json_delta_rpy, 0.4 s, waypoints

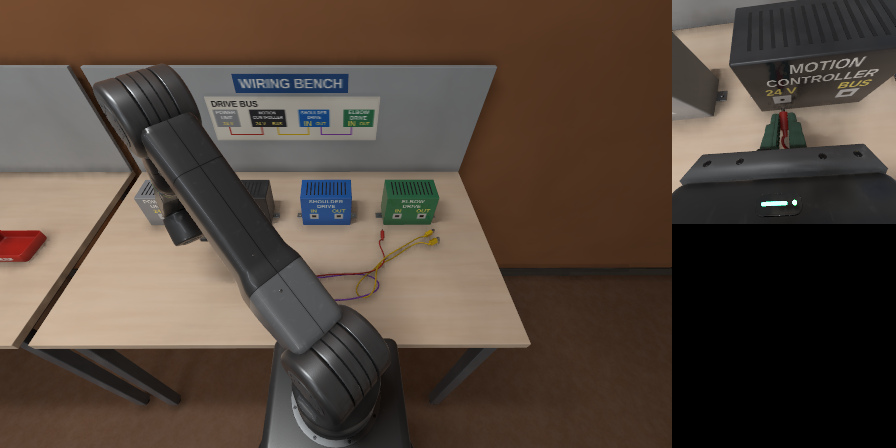R 561 362 56, 71 -1 -71, -2 -100 0, 11. Base. Head 0 48. Camera -89 3 777, 67 0 -74, 0 -100 0

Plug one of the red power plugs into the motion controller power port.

{"arm": {"position": {"x": 10.3, "y": -0.4, "z": 1.2}, "rotation": {"roll": -0.3, "pitch": -0.1, "yaw": 1.0}, "grip": 0.00}, "base": {"forward": 0.2, "left": 0.3, "turn_left": 0.0}, "head": {"pan": 0.7, "tilt": -0.4}}
